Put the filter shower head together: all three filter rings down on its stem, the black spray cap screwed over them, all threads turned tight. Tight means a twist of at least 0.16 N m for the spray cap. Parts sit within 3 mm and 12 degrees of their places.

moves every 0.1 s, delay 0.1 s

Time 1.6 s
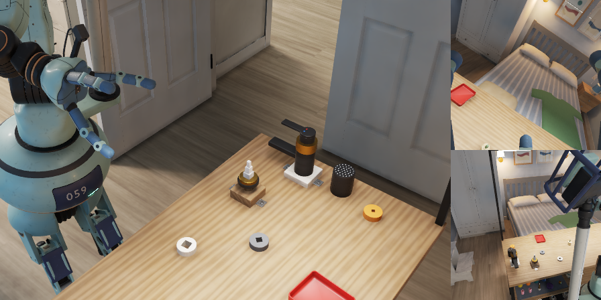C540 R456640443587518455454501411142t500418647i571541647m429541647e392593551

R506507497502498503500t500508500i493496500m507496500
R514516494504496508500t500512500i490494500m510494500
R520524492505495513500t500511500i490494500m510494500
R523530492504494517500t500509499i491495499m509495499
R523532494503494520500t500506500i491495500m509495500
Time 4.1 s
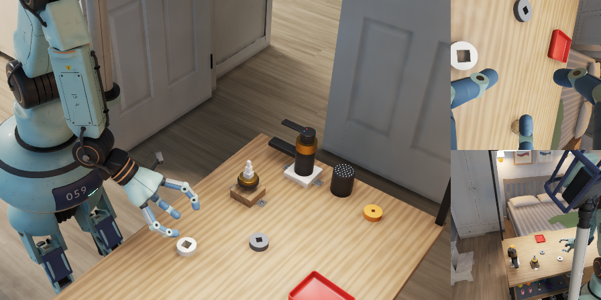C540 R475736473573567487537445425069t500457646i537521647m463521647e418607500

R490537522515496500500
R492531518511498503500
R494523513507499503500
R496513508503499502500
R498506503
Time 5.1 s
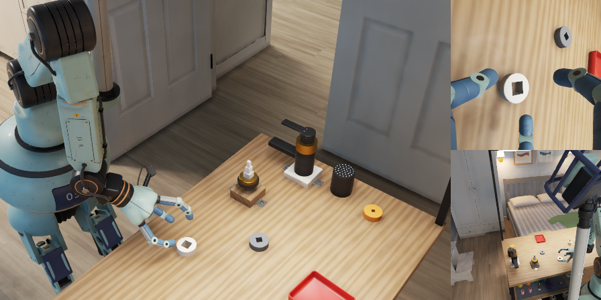C540 R471754483572569506542464417069t500457646i537521647m463521647e426623482

R519518495
R517520495
R510517497
R505512499
R501506500
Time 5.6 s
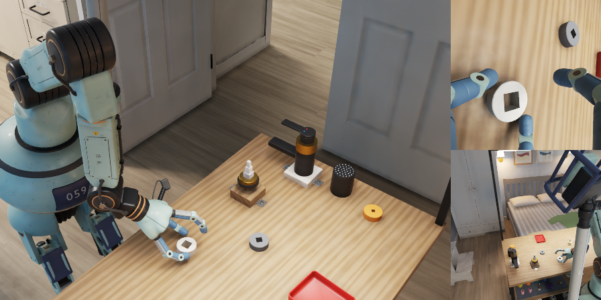C540 R479763481572569506542464417069t500457646i537521647m463521647e434632479

hold
R500500500
hold
Rt500510500m509495500
Rt500511500m512493500
Rt500509500m512493500
Rt500504500m511493499
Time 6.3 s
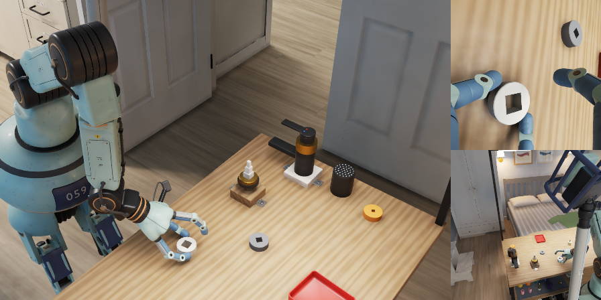C540 R479764481572569506542464417060t500464647i537521647m469518647e435633478

Rt500506500m513490498
Rt500510499
Rt500513498
Rt500516496
Rt500517494
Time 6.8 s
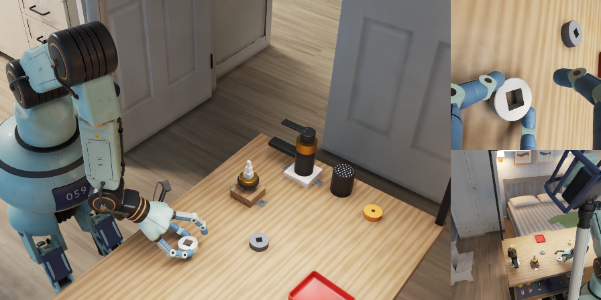C540 R479764481572569506542464417056t500466648i537521647m476519649e435633478

Rt500517492
hold
hold
hold
R501489501
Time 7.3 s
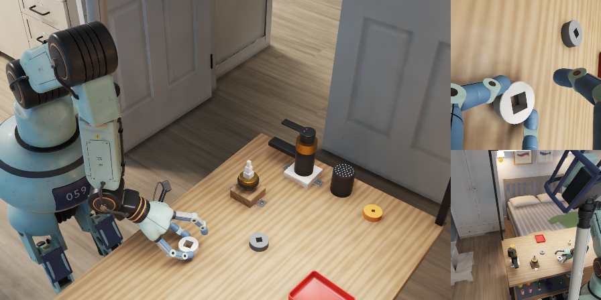C540 R479764481572569506542464417055t500472645i537521647m473524650e435633478

R503477504500501500500
R510469514500503501500
R518468525500505501500
R524470533499507501500
R527474536499508500500
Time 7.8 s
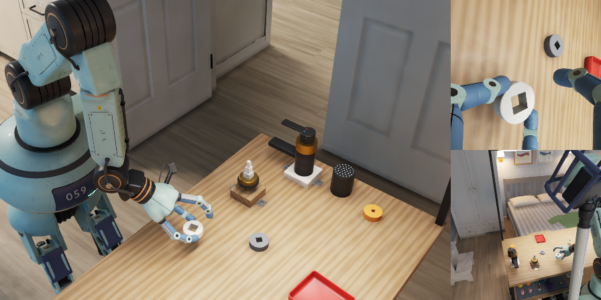C540 R484752487572570503539464415055t500472645i537521647m473524650e434621490

R527476537499508500500
R528476537499508500500
R528475537499508500500
R528475536500507500500
R526477534500507500500
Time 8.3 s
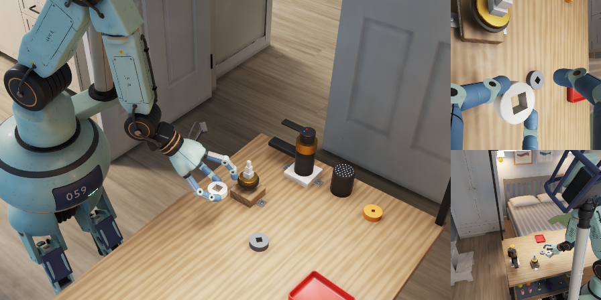C540 R499738506570570490526462411055t500472645i537521647m473524650e435609516

R523480530500507501500
R518485523500505501500
R512490516500503500500
R506495508
hold
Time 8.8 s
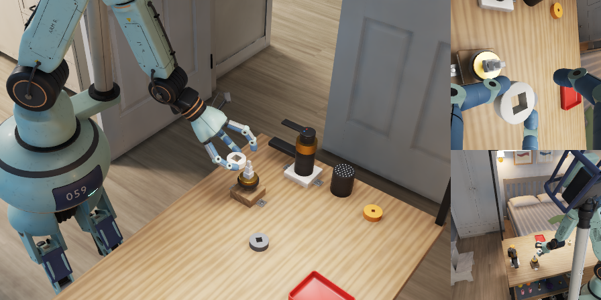C540 R510728521568571483517462409055t500472645i537521647m473524650e432604529

hold
hold
hold
R507500506499500500500
R514501513
R516502515499500501500
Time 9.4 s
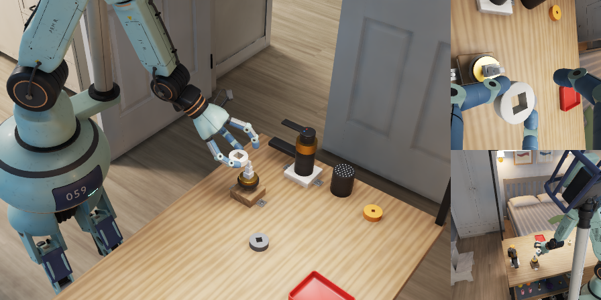C540 R512728522568571482516461409055t500472645i537521647m473524650e433604530

R515503514499499501500
R509506509
R504511503
R501513501
R500515500
